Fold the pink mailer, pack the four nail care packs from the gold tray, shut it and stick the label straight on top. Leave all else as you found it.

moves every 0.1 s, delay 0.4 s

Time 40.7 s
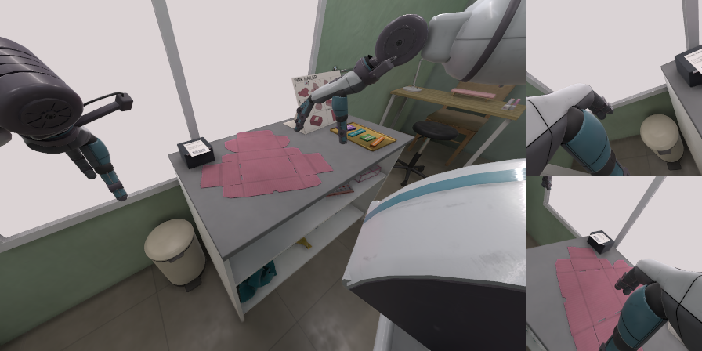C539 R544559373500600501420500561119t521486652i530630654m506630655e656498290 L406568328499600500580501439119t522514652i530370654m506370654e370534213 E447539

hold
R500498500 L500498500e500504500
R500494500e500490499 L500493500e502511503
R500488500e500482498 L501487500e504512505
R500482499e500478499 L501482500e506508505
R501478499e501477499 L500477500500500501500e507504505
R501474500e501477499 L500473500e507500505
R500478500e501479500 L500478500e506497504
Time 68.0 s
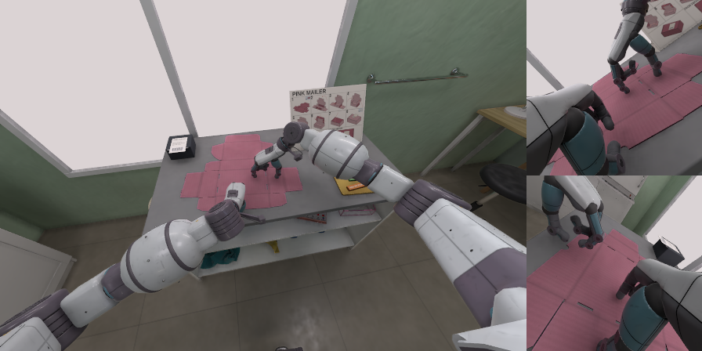C549 R504654385500600501400500501054t522507653i520608654m508554592e608600310 L478653347498596526508526404010t524464633i526420635m508446593e381628250 E492549

L500509510
L499509513
L498509515
L498509513t502500500
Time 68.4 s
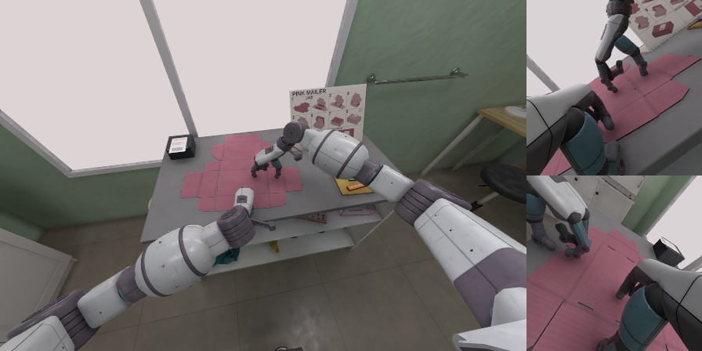C549 R504654385500600501400500501054t522507653i520608654m508554592e608600310 L484657345498596526507526404010t523464633i526420635m508446593e386631250 E492549

L498509513t502499500
Lt502498500
L498510511
Lt503496499
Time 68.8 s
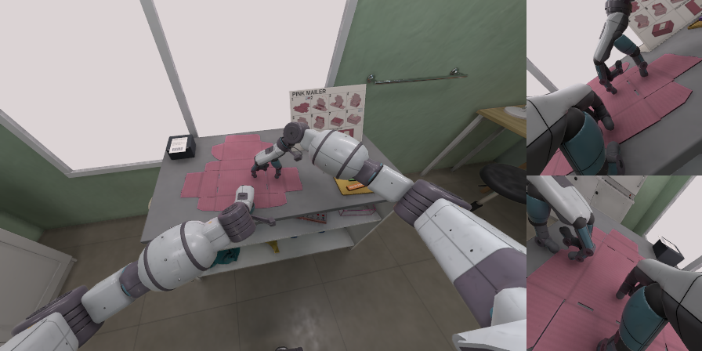C549 R504654385500600501400500501054t522507653i520609654m508554592e608600310 L484657348498597525507525403011t523465633i526420635m508446593e387630252 E492549

Lt503495499
Lt503494499
R502522499 L498509509
R502523499 L498507510t504493499
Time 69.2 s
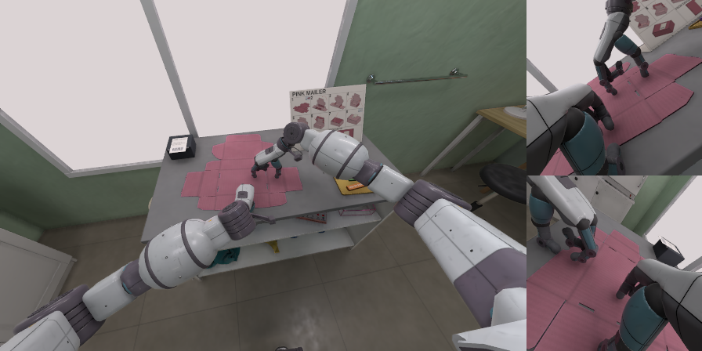C549 R504654385500600501400500501055t520506653i520609654m508554592e608600310 L484657349498597525507525403013t523467633i526420635m508446593e387630253 E492549

R502524499 L498504510t504492499
L498502510502500500500e497497502
L499499510503500500500t503490498
L499497509503500500500t503489497
L500496508503500500500t503487496
L500496507t503486495
Lt503485494
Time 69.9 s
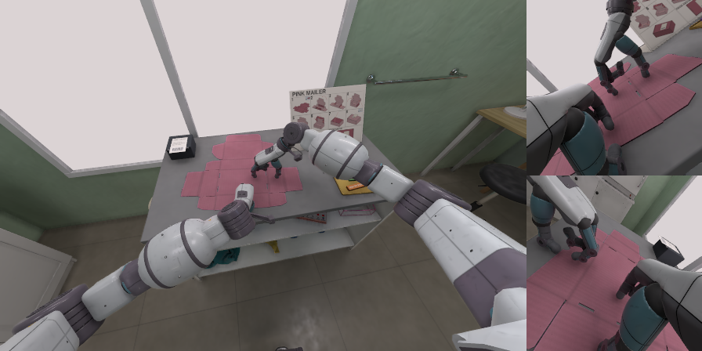C549 R504654385500600501400500501055t521506653i520609654m508554592e608600310 L484657349498597525507525404015t524468635i526420635m508446593e386630253 E492549

L500500508501500500500t503484494
Lt503484493
Lt503484494
hold
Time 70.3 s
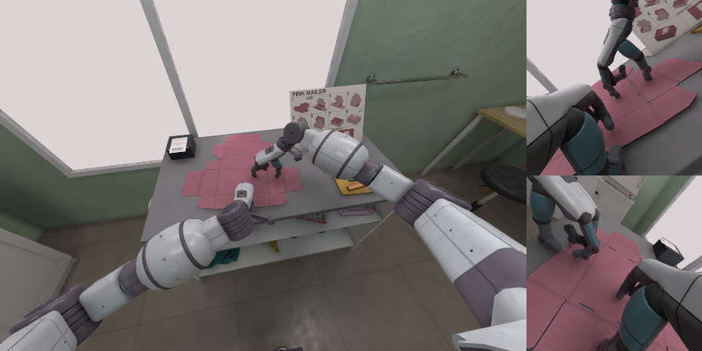C549 R504654385500600501400500501055t521506653i520609654m508554592e608600310 L483655350498596529507529404015t524469635i526420635m508446593e386630253 E492549

hold
L500497508t504486496
L499493510501501500500
L498489513503501500500
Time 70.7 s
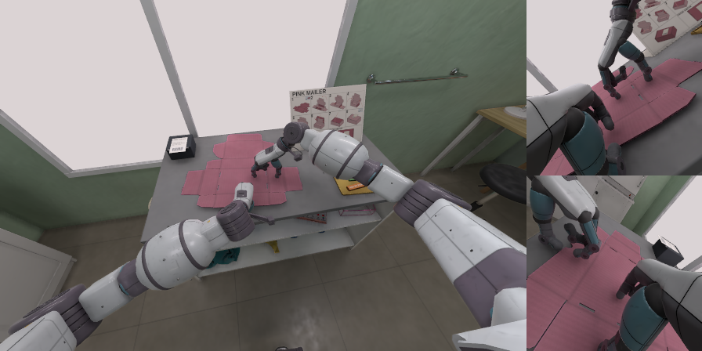C549 R504654385500600501400500501056t520506653i520609654m508554592e608600310 L483654350498596529506529405013t523466634i526420635m508446593e386629253 E492549

L498486515504501500500
L499485517504501500500e498494509
L500487517504500500500t500498499e499494510
L499489515505500500500t498508502
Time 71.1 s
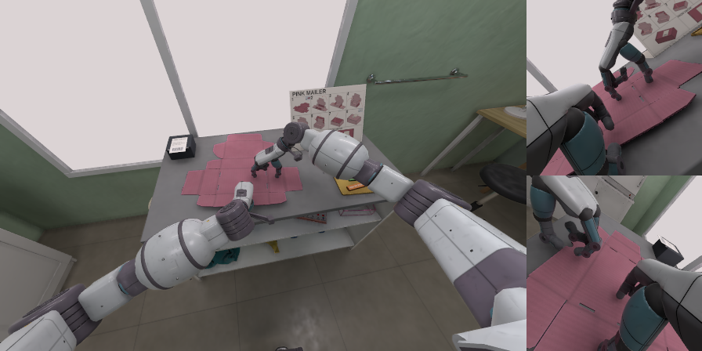C549 R504654385500600501400500501056t520506652i520609654m508554592e608600310 L483653350498595530506530405013t524466634i526420635m508446593e385629253 E492549

L499490516505500501500t497510503
L499495518
L500500518501500500500
L499503515
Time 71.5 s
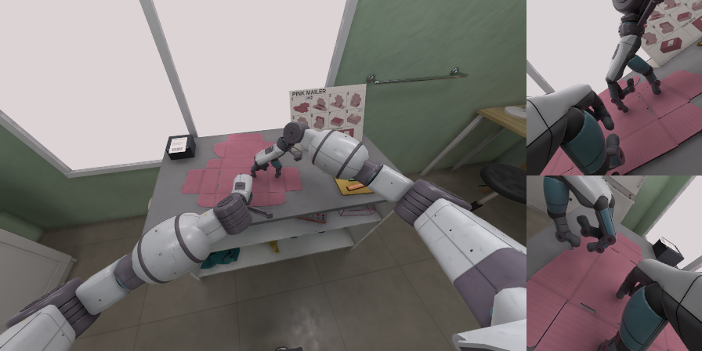C549 R504654385500600501400500501056t520505652i520610654m508554592e608600309 L483646355498593536505536407001t527454630i526420635m508446593e384627256 E492549

L499504511
hold
hold
hold
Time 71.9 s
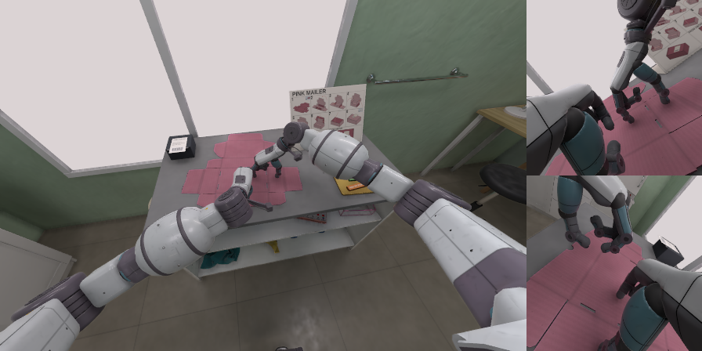C549 R504654385500600501400500501056t520505652i520610654m508554592e608600310 L482643362498591540505540409010t524463633i526420635m508446593e386626258 E492549

R502523496 L500502495501499500500
R502521495499498500500 L500502485502498500500e497503490
R503519491499497500500 L500501472503497500500e495506483
R504518486498497500500 L499499462503496500500e496509477
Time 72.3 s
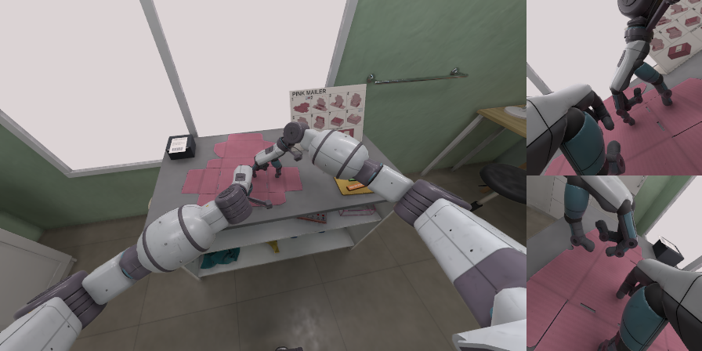C549 R504654385500600501400500501056t520505652i520610654m508554592e608600310 L482643364498591541505541409010t524463633i526420635m508446593e386626259 E492549

R506517481498496500500 L500500455504496501500e498512473
R507517477498495500500 L500500453505495501500e499512471
R508517475498495500500 L499503454506496501500e497511467
R509517475499495500500 L497507457508497502500e494508464
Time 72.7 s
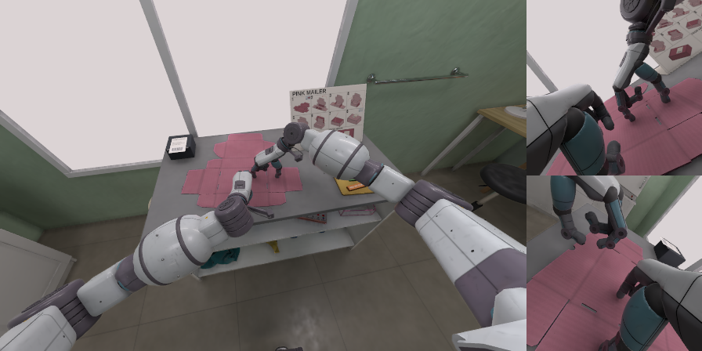C549 R504654382500600501400500499056t518506652i519611654m508554592e609600308 L482643352496590544508545411010t524463633i526420635m508446593e384629251 E492549

R509517475498496500500 L495514461511498502500e491505462
R508517475498496500500 L494517466513498502500e489502463
R508517476498496500500 L496515474511499502500
R508517479498496500500 L497511484507500502500
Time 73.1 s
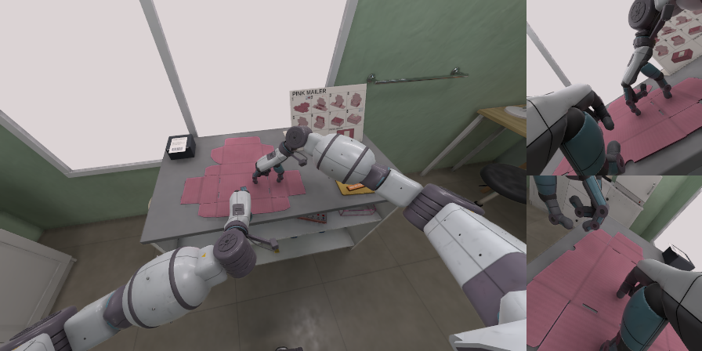C549 R506654375500600502400500493056t517506652i519611654m508554592e613600306 L481642334493585552512552415010t524463633i526420635m508446593e383632241 E492549

R506517484 L499507493503500501500
R505517489
R503517493498499500500
hold
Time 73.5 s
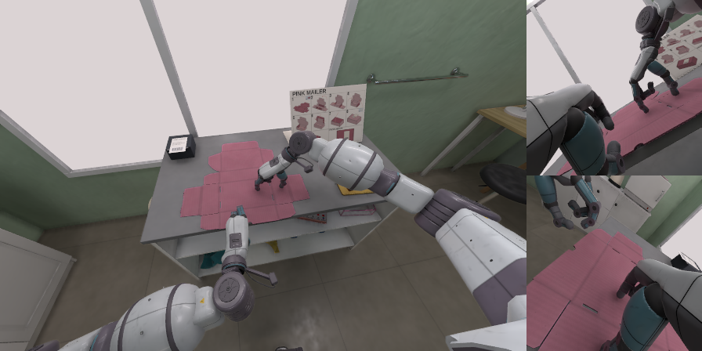C549 R509654366500600502401500487056t516506652i519611654m508554592e619600302 L479648321490575565512566426010t524463633i526420635m508446593e379633227 E492549

hold
hold
hold
hold
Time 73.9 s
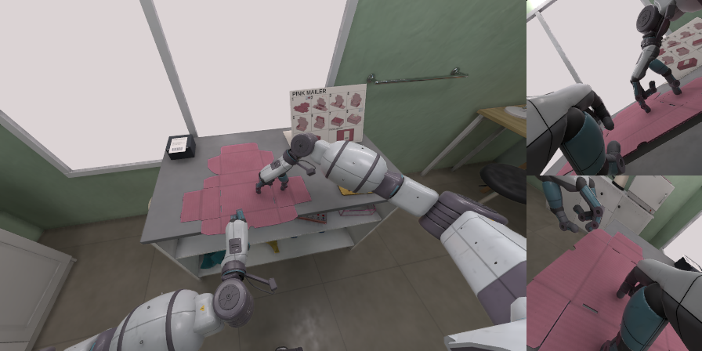C549 R510654363500600502401500485056t516506652i519611654m508554592e621600300 L479649320490574566512567427010t524463633i526420635m508446593e379633224 E492549

L500501501
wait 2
L501505501501500500500
L501510501502499500500
L502516502502498501500
L502519502503498501500e506505498
L501519505e505503500
L500517508501499500500e504503502
L499513513e503501505
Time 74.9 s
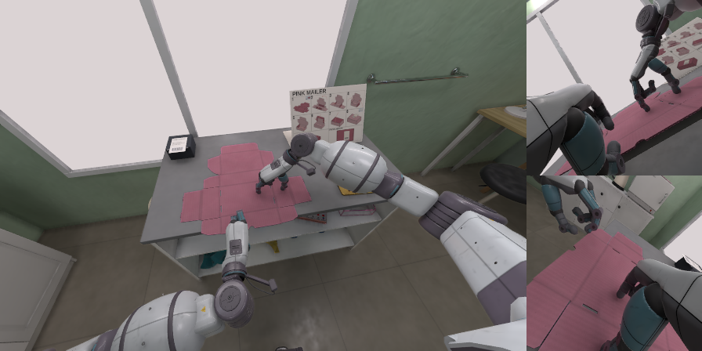C549 R510654363500600502401500485056t516506652i519611654m508554592e621600300 L479651320489573568512568428010t524463633i526420635m508446593e380635223 E492549

L498507516e501499507
L497498515e500498508
L498492512498500500500
L498488511494500499500
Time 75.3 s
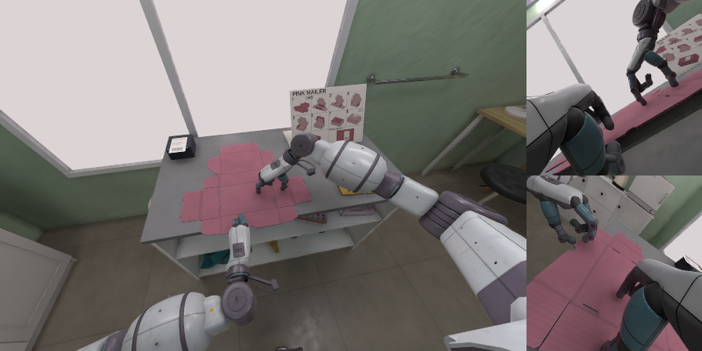C549 R510654363500600502401500485056t516506652i519611654m508554592e621600300 L479658322487571569513571430010t524463633i526420635m508446593e382636223 E492549

L499488510489500497500
L499488510485501496500
L498487512484501495500e496492519
L497485515486502492500
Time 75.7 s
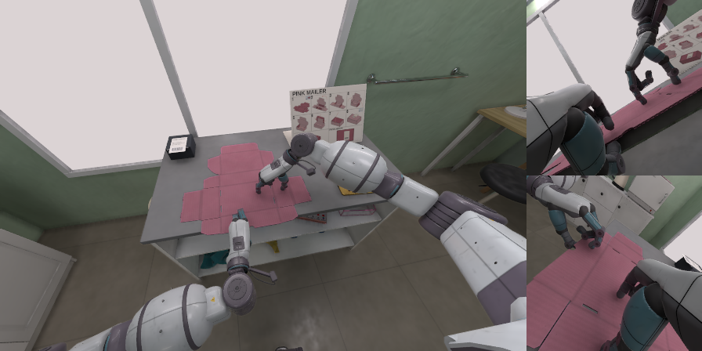C549 R510654363500600502401500485056t516506652i519611654m508554592e621600300 L478657327487571569513570430011t524464633i526420635m508446593e382635226 E492549

L496484517488502488500
L495485520490501485500t501498499
R503517497 L494486522493500484500
L494489523496498484500t501497498
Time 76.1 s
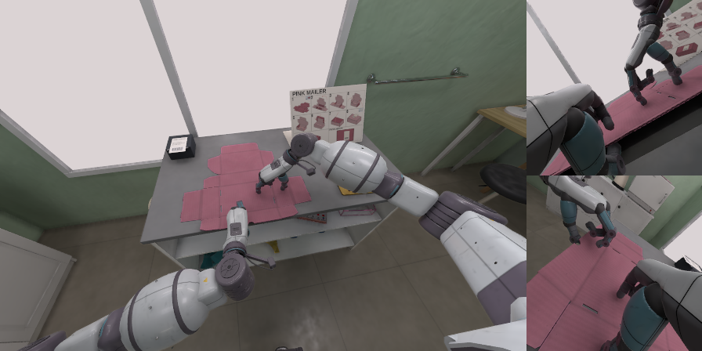C549 R510654363500600502401500485056t516506652i519611654m508554592e621600300 L478653330492584554516554418012t524465634i526420635m508446593e381633232 E492549

L494493523498497485500e492494501
L494496523503497487500t501495497e494497498
L494498523507497491500e498501494
L495502522508497494500t502493496e503505493
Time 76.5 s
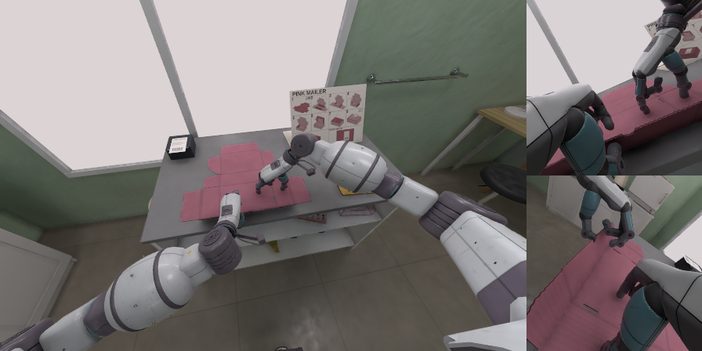C549 R510655363500600502401500485056t516506652i519611654m508554592e621600300 L477647337510590541524538411013t524466634i526420635m508446593e376629236 E492549

L496505522507497495500t504491496e505506494
L496509520506497496500t505490495m500502498e507507496
Re500502499 L496513520505496498500t506488494m500505495e508507497
R501517498 L497516517504497498500t505487494
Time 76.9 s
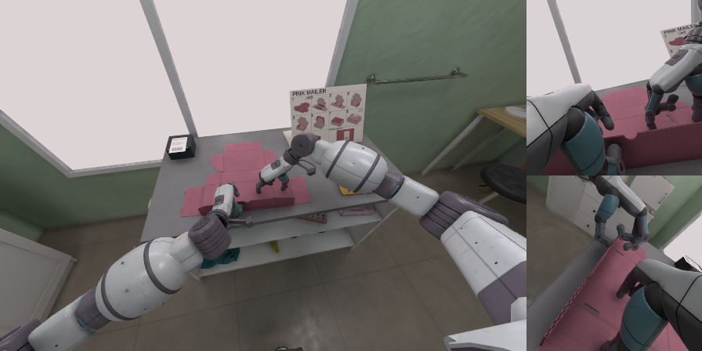C549 R510654363500600502401500486058t517504652i519612654m508554592e621600300 L475644345525586544533535413016t522468635i526420635m508444595e374628235 E492549

L498512514504498498500t503491495
L498507508t501495498m501500500
L499505505t500498500m500499501
L499504504500499500500t499501502m500499501
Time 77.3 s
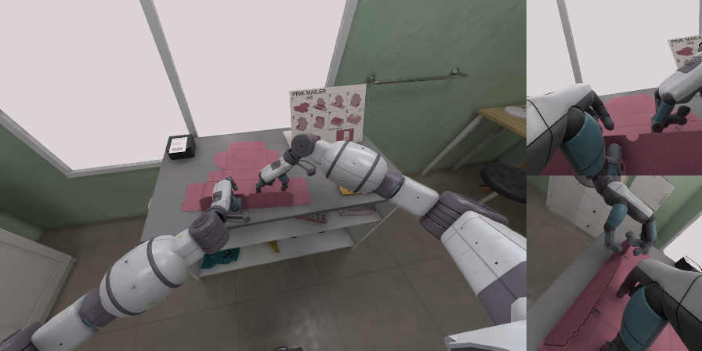C549 R510654363500600502401500485059t517503652i519612654m508554592e621600300 L473646353528581552538540417009t525463631i526420635m508445593e376629234 E492549

Lt498502502
L500504503t498503503
Lt497505504
L500505503t497506504
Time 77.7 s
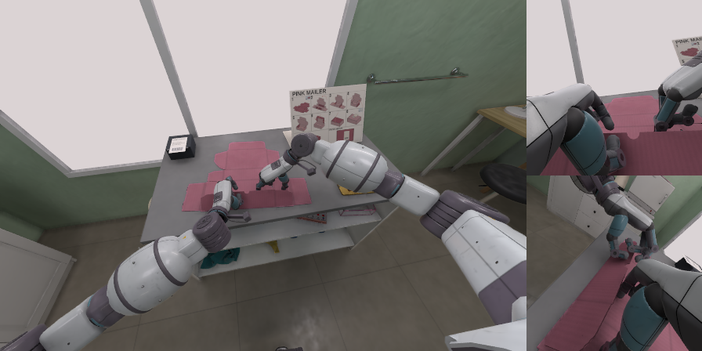C549 R510654363500600502401500485059t517503652i520611654m508554592e621600300 L473648356528579554539542418003t527457628i526420635m509446592e377630233 E492549

Lt497507504
Lt497507504
L500505501500500501500t497508505
L501500495501501502500
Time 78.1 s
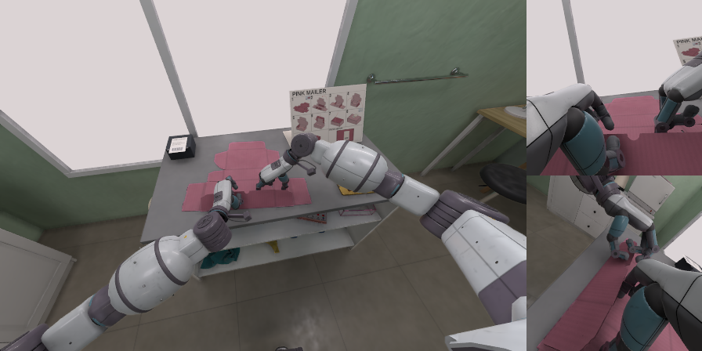C549 R510654363500600502401500485059t517503652i519611654m508554592e621600300 L473648356528579555539542418005t526458630i526420635m508446593e377631233 E492549

L504495487502502504500t498507504
L506491479503504506500e492495492
L506490475503506506500e487492490
L505487476502508506500t500501500e482487493
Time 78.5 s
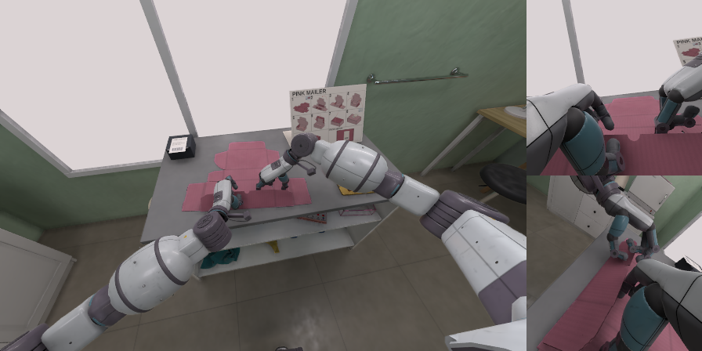C549 R510654363500600502401500485059t517503652i519611654m508554592e621600300 L473647356527579555539543419008t524461632i526420635m508446593e377631233 E492549

L503484480500510506500t502497498
L499480489497509505500t502496497
L498481496495506503500
L499489501496503502500t501497499
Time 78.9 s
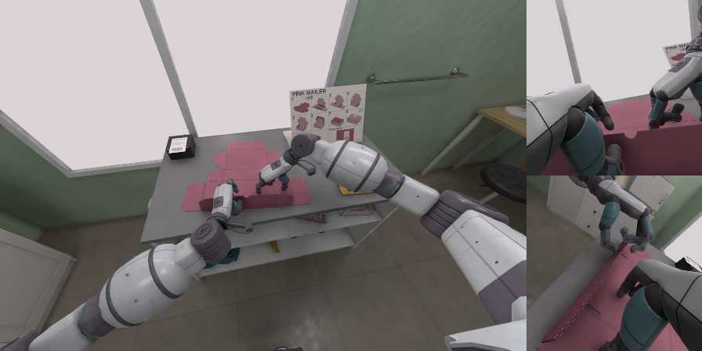C549 R510654363500600502401500485059t517503652i519611654m508554592e621600300 L475643346525579556530549418015t522468636i526420635m508446593e372627229 E492549

L499497502t500499500
L500501501499501500500
hold
L500501502
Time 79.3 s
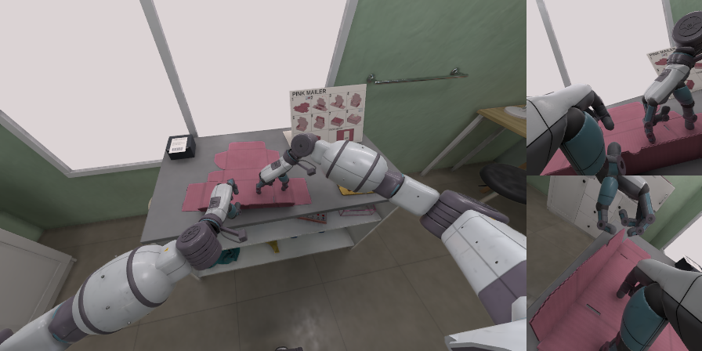C549 R510655363500600502401500485059t517503652i520611654m508554592e621600300 L475634341525582551518548414011t524465633i526420635m508446593e366621233 E492549

L499501503
R501517499 L496501509499502501500
R501517501 L492501516498505502500e487483512
R500517505498499500500 L485502527496510504500
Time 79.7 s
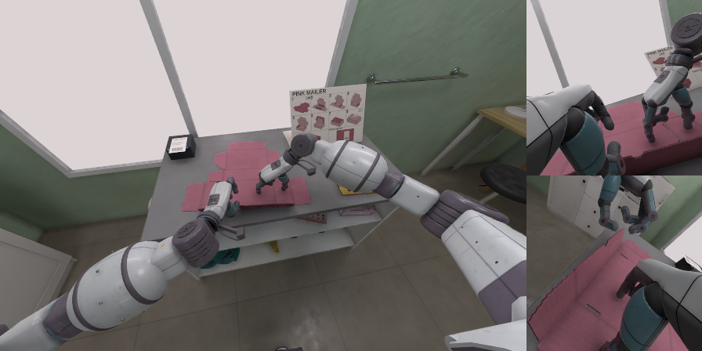C549 R510654363500600502401500485059t517503652i519611654m508554592e621600300 L475634341525583550516547413010t524464633i526420635m508446593e366620233 E492549

R500517510498498500500 L480502536495513506500
R501517516499497500500 L477500542494515506500
R502517521500496500500 L476501542494516506500e478455526
R503517524500496500500 L475502540495516506500e481455524
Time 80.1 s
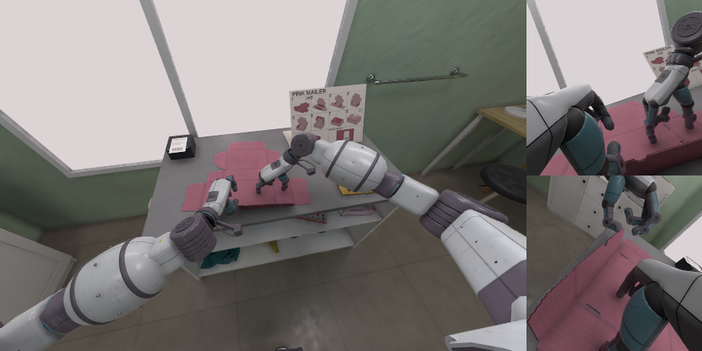C549 R510654363500600502401500485059t518503652i520611654m508554592e621600301 L473634344526584548513546412010t524464633i526420635m508446593e363617235 E492549

R503517524500496500500 L476504537496516505500e485458522
R503517522500496500500 L478506532498516505500e488461519
R503516519500496500500 L478508528500516505500
R503516515500497500500 L479509526500517505500
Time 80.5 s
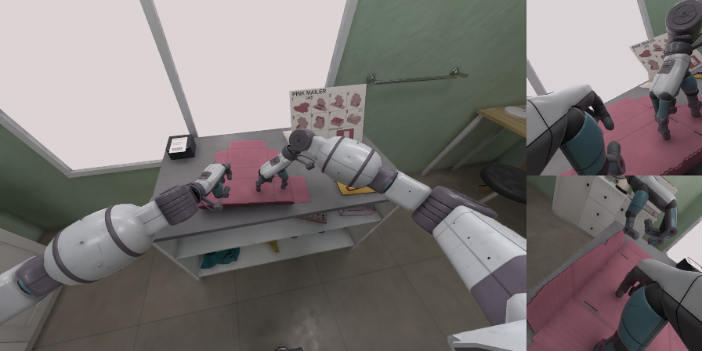C549 R509654369500600500402500480060t526503653i522612654m508554592e616600304 L464634359526590536489540409010t524464633i526420635m508446593e354600246 E492549

R503517510500498500500 L479510525500517505500
L481508523500514504500
R503516504 L484508520500512504500
L485508519500511504500e503478518
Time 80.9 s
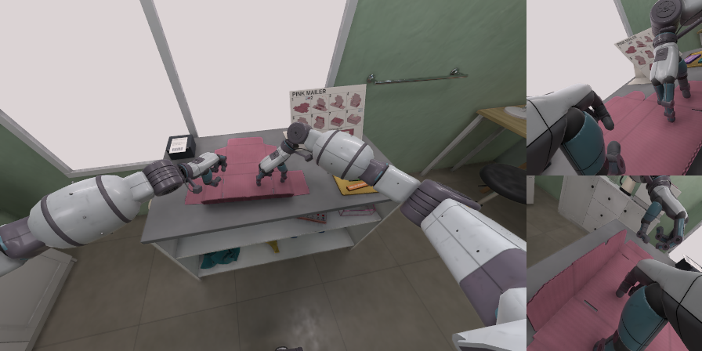C549 R510655377500600500403500475059t527504653i521613654m508554592e611599309 L455636372525593528465535413010t524464633i526420635m508446593e349584255 E492549

L485508519500511504500e505495512
L486508519499512504500e508513508
L486508520500513504500e511521507
L483509522500515505500
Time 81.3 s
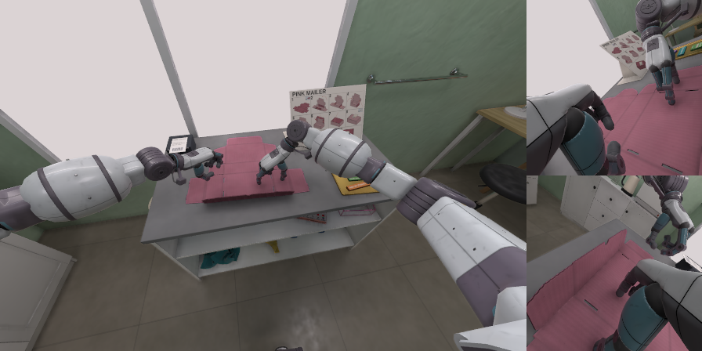C549 R510655379500600500404500474059t527505653i522614654m508554592e609599310 L447639380524594523444533424010t524464633i526420635m508446593e348568264 E492549

L481510524500516505500
L482512524501515505500
L484515521501513504500
L488520515501510502500
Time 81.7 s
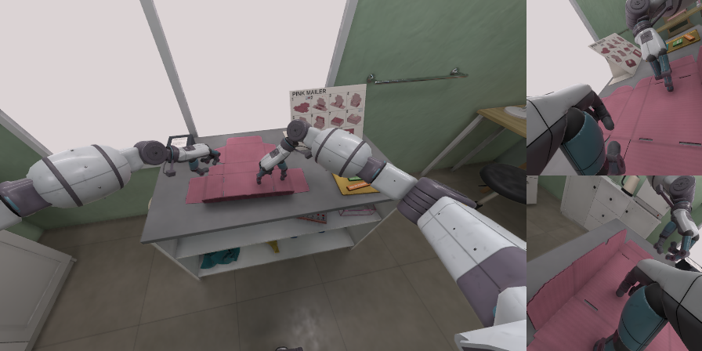C549 R510654379500600501404500474059t527505653i522614654m508554592e609598310 L440641387522596519430529435010t524464633i526420635m508446593e351571269 E492549

L493523510501506501500
L497522505501502500500
L498515503
L499509502500500500500
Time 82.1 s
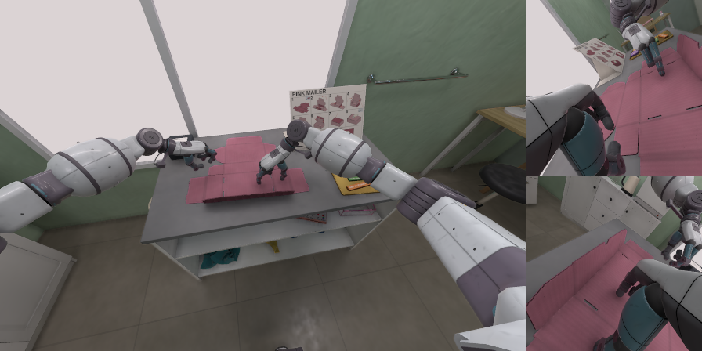C549 R510655379500600501404500474059t527505653i522614654m508554592e609598310 L432645396520597516415525453010t524464633i526420635m508446593e359578276 E492549

hold
hold
hold
hold
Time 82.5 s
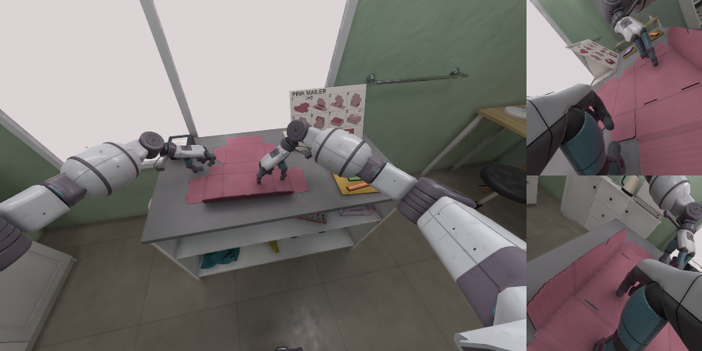C549 R510655379500600501404500474059t527505653i522614654m508554592e609598310 L430653398521597516413526458010t524464633i526420635m508446593e363583277 E492549

hold
L501504503
hold
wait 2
R502518502 L502508505500502500500e505501506
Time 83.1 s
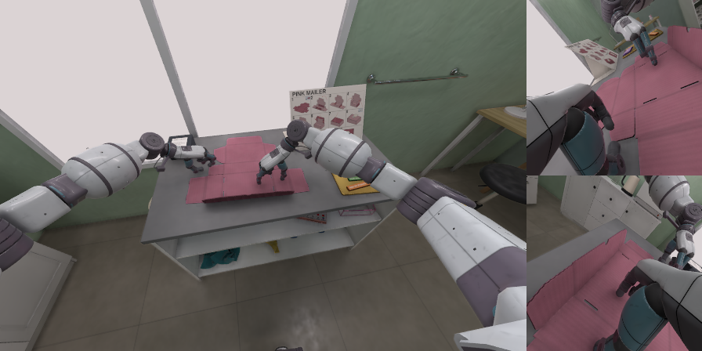C549 R510655379500600501404500474059t527505653i522614654m508554592e609598310 L430653398521596516413526458010t524464633i526420635m508446593e363584278 E492549

R502519501 L504513508500504500500e510504510
R502520501 L505516508499503500500
R502521501499499500500 L505515506499502500500
L507510505
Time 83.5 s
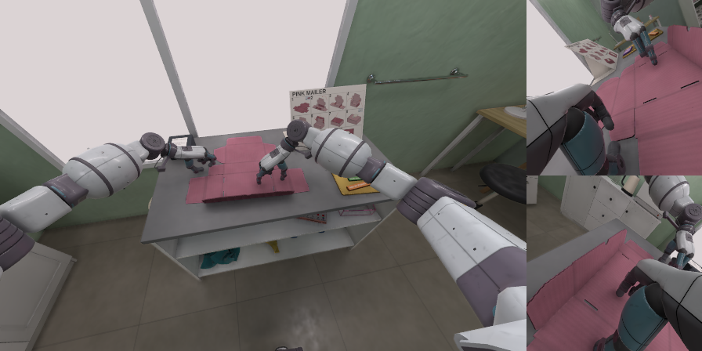C549 R510655379500600501404500474059t527505653i522614654m508554592e609598310 L430653398521596516413526459010t524464633i526420635m508446593e363584278 E492549

R502521501 L510511504
L512511505t501498500
L511510504t501498500
hold
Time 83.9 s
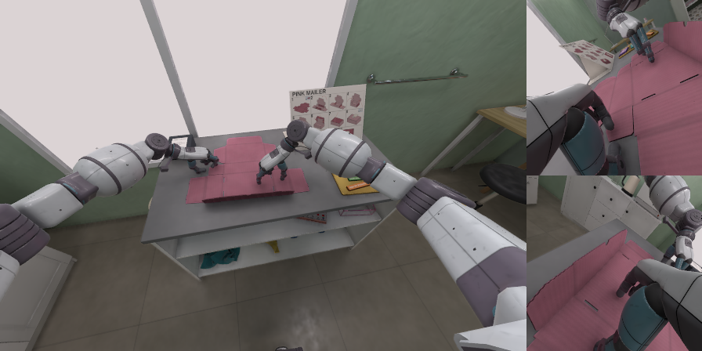C549 R510655379500600501404500473059t526504653i520613654m508554592e609599311 L432657400521597515411525462012t524465633i526420635m508446593e367585282 E492549

Lt502497500
hold
hold
L506510502t503496500
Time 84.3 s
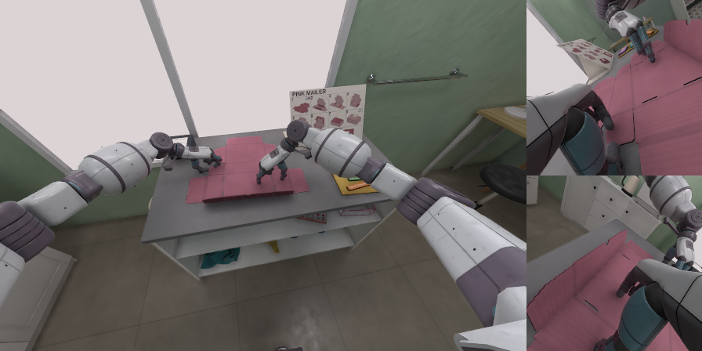C549 R510655379500600501404500473059t526504653i520613654m508554592e609599311 L435657401520597515411524462012t523465633i526420635m508446593e369585283 E492549

L507508503500500498500
L506505503501500497500t503495500
L505500502501500496500
L506493502501500496500t504493499
L508486503501500496500e496496497
L510482503501500495500t504491497e496495498
L513483503501500495500t504490497
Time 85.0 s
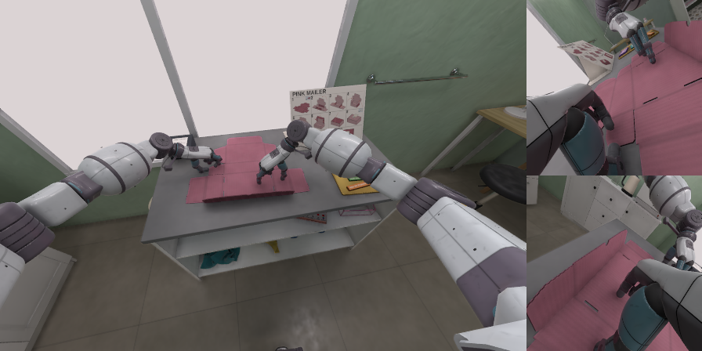C549 R510655379500600500404500474059t526504653i520613654m508554592e609599310 L436656401522596516411526463013t523466634i526420635m508446593e369586283 E492549

L516486503502500495500t504489497
R502521501 L518489503502499495500t504490497
L520493503501499495500t504492498
L520497504501500495500
